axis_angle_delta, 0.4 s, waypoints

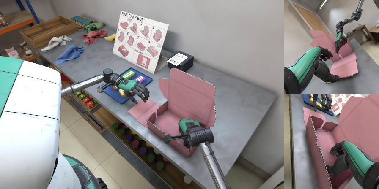R 506 -45 820, 5 5 -100, 67 74 7, 48, tips 15 15 124, 21 78 125, 4 78 125, -12 78 121, -28 80 109. L 516 228 853, 14 -65 -75, -16 73 -66, 69, tips 13 -1 124, 21 -85 125, 4 -85 125, -12 -86 121, -28 -88 109. Base. Camera 136 -258 1510, 45 55 -71, 70 -70 -10

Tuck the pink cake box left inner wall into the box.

right position: -0.1 -0.1 -1.6; rotation: 0.94 -0.32 -0.11 1.0; gripper: 4.5; thumb: 0.3 0.2 0.1; index: 0.0 0.0 0.1; middle: 0.0 0.0 0.0; ring: 0.0 0.0 0.0; little: 0.1 0.0 0.0
left position: 0.3 -2.5 3.5; rotation: -1.00 0.05 0.02 0.5; gripper: 5.7; thumb: 0.3 -1.2 0.1; index: 0.0 0.0 0.0; middle: 0.0 0.0 0.0; ring: 0.0 0.0 0.0
base: 0.0 0.0 0.0
